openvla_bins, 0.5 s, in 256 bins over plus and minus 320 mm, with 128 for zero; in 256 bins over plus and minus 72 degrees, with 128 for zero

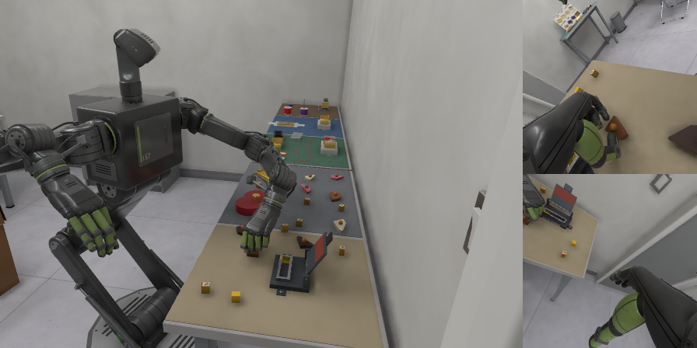R -349 131 730, -3 93 38, 90 19 -40, 96, tips 15 -12 123, 21 106 124, 4 106 125, -13 107 122, -28 104 102. L -18 219 1028, -3 93 38, 59 -29 76, 12, tips 17 -28 106, 17 -66 107, 6 -43 74, -10 -40 66, -21 -39 60. Base. Camera 611, 3 -92 -38

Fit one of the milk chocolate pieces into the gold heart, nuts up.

128 128 128 128 128 128 255 128 128 128 128 128 128 128 128 128 128 128 128 128 128 128 127 131 129 128 129 128 32 128 128 128 128 128 128 128 128 128 128 128 128 128 128 128 128 128 128
